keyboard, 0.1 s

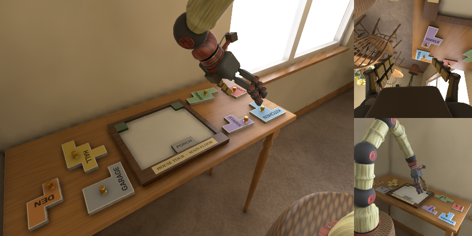R 202 347 566, 62 76 19, -57 28 77, 111. Camera 526, -1 61 79, 100 2 0

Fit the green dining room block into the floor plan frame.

> a5 r1 w15 e3 j5 x40
